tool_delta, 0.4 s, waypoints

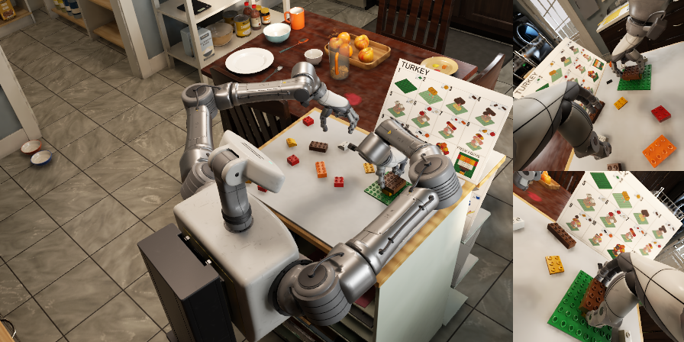R 298 1229 1269, 1 100 1, 76 -1 65, 58, tips 12 12 134, 26 86 136, 6 86 135, -11 46 60. L 150 1136 1434, 0 100 0, -99 0 10, 68, tips 12 -8 133, 26 -92 135, 7 -92 135, -11 -43 71. Base. Camera 1291, -8 67 74, 99 11 0

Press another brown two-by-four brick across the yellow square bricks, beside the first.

R498500508500500500485t500527496i498487498m500487497r500500500 L500500500500500500499t500500500i500500500m500500500r500500499 B500499500
